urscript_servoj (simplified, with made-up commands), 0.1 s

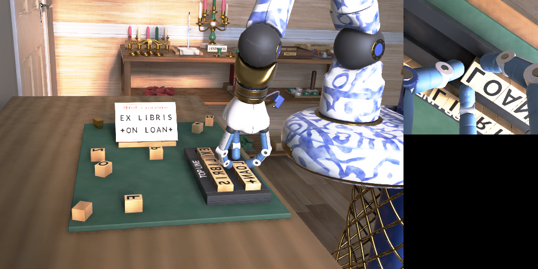R joints -23 26 10 126 -28 40 -34, 372 128 48, 1 -27 -96, -1 96 -27, 24, tips 0 -16 143, 21 8 145, -21 7 145. Torso joints 469. Base. Camera 624 927 377, -20 -93 -32, -98 20 5
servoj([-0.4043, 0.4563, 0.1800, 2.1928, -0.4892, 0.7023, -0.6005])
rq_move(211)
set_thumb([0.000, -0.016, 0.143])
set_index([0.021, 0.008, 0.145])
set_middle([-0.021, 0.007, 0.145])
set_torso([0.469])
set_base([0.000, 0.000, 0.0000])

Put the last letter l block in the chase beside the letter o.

rq_move(203)
set_thumb([0.000, -0.025, 0.146])
set_index([0.022, 0.012, 0.145])
set_middle([-0.021, 0.011, 0.145])
set_base([0.000, 0.000, 0.0003])
